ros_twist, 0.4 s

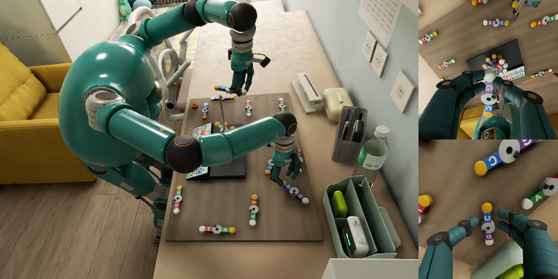R 624 -291 807, 8 -5 -100, 77 64 3, 30, tips 0 -24 145, 12 23 147, -12 23 146. L 491 -124 1060, -6 7 -100, -45 -89 -4, 10, tips 0 16 145, 12 -13 146, -12 -11 146. Base. Camera 498 -885 1588, -13 71 -69, 99 6 -13

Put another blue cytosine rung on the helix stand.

right_twist: {linear: {x: 0.000, y: 0.000, z: -0.046}, angular: {x: 0.00, y: 0.00, z: 0.02}}
right_gripper: {position: 0.030}
right_thumb: {thumb_x: 0.000, thumb_y: 0.000, thumb_z: 0.000}
right_index: {index_x: 0.000, index_y: 0.000, index_z: 0.000}
right_middle: {middle_x: 0.000, middle_y: 0.000, middle_z: 0.000}
left_twist: {linear: {x: -0.035, y: -0.008, z: 0.000}, angular: {x: 0.03, y: -0.01, z: 0.00}}
left_gripper: {position: 0.000}
left_thumb: {thumb_x: 0.000, thumb_y: 0.000, thumb_z: 0.000}
left_index: {index_x: 0.000, index_y: 0.000, index_z: 0.000}
left_middle: {middle_x: 0.000, middle_y: 0.000, middle_z: 0.000}
cmd_vel: {linear: {x: 0.000, y: 0.000}, angular: {z: 0.000}}
